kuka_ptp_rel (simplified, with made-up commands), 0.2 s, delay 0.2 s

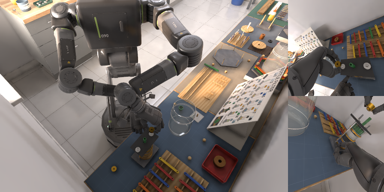R joints 67 -1 -116 83 -165 71 -71, 437 107 10, 20 3 -98, 97 14 20, 0, tips 32 78 95, 29 110 121, 6 40 64, -10 37 59, -22 37 54. L joints 89 19 -100 85 64 -106 135, 517 145 201, 0 0 -100, -32 -95 0, 19, tips 15 -30 124, 24 -64 125, 6 -63 125, -11 -43 56, -22 -42 51. Torso joints 379. Base. Camera 865 92 893, -61 4 -79, 9 100 -2

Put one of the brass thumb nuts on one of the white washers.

R: PTP_REL {A1 -0.43, A2 -0.16, A3 -0.21, A4 -0.65, A5 -0.31, A6 -0.39, A7 0.14}
L: PTP_REL {A1 -1.04, A2 -0.19, A3 -0.41, A4 -0.53, A5 -0.74, A6 0.80, A7 0.23}
L: GRIP(4.1)
SET_torso({t1 3.7})
